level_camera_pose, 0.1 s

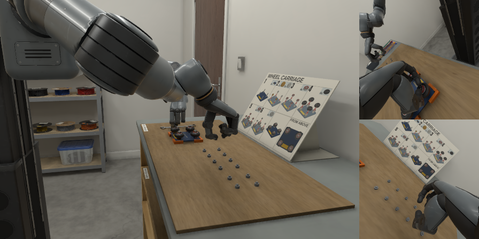R 122 244 763, 0 100 0, 93 0 38, 8, tips 17 29 108, 25 64 109, 6 43 75, -13 40 66. L -16 293 1089, 2 100 0, 7 0 100, 1, tips 16 -34 107, 25 -57 109, 6 -45 64, -13 -42 57. Base. Camera 1243, 0 23 97, 100 0 0
R530561441500600500593500538008t500500500i500500500m500500500r500500500 L496573522502600500507500600001t500500500i500500500m500500500r500500500 B500500500

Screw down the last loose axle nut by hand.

R531561441500600500593500538009t499499500i499500500 L496574522501600500554500584000t503491496i499509494r500501500
